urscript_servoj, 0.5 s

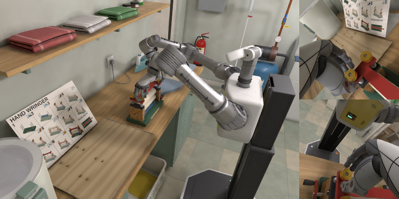R joints 86 50 -51 91 136 -110 -80, 557 -144 1066, 0 1 -100, -91 42 0, 34, tips 14 26 134, 25 76 135, 6 76 135, -11 43 71. L joints 130 43 -108 117 105 -91 150, 575 105 1062, 0 0 -100, -43 -90 0, 31, tips 15 -27 134, 26 -74 135, 7 -74 135, -11 -44 71. Torso joints 625. Base. Camera 164 1111 1747, 28 -79 -54, -93 -35 3
servoj([1.5018, 0.8745, -0.8938, 1.5816, 2.3760, -1.9153, -1.3972]) # right
rq_move(172) # right
set_thumb([0.014, 0.026, 0.134]) # right
set_index([0.025, 0.076, 0.135]) # right
set_middle([0.006, 0.076, 0.135]) # right
set_ring([-0.011, 0.043, 0.071]) # right
servoj([2.2611, 0.7592, -1.8854, 2.0382, 1.8294, -1.5895, 2.6161]) # left
rq_move(179) # left
set_thumb([0.015, -0.027, 0.134]) # left
set_index([0.026, -0.074, 0.135]) # left
set_middle([0.007, -0.074, 0.135]) # left
set_ring([-0.011, -0.044, 0.071]) # left
set_torso([0.625])
set_base([0.000, 0.000, 0.0000])

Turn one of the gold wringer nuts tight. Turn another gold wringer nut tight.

servoj([1.4946, 0.8743, -0.8936, 1.5878, 2.3704, -1.9104, -1.3987]) # right
rq_move(170) # right
set_index([0.025, 0.077, 0.135]) # right
set_middle([0.006, 0.075, 0.135]) # right
rq_move(180) # left
set_thumb([0.014, -0.027, 0.134]) # left
set_ring([-0.010, -0.043, 0.071]) # left
set_base([0.000, 0.000, -0.0002])
